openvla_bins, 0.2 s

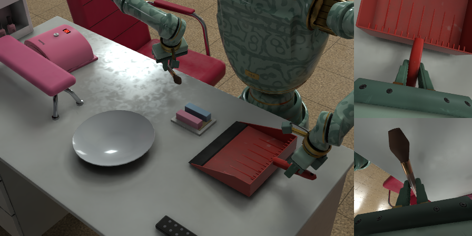R -30 -180 1731, -7 47 88, -92 31 -25, 13. L 314 141 1361, -26 56 79, 65 -50 57, 22. Camera 1849, -4 -76 -65

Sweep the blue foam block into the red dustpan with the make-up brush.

134 129 118 139 152 142 1 134 116 146 129 127 127 0
